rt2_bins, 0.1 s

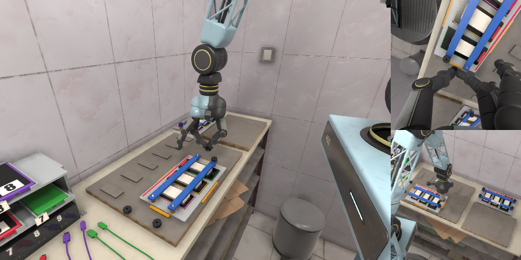R 491 -165 106, -1 0 -100, 97 24 -1, 0, tips 0 -13 176, 30 95 176, 0 9 178, -30 95 176. Camera 309 418 447, 33 -84 -43, -93 -37 1

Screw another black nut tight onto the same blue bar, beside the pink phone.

0 128 139 128 129 128 168 255 128 128 128 128 128 128 128 128 128 128 128 128
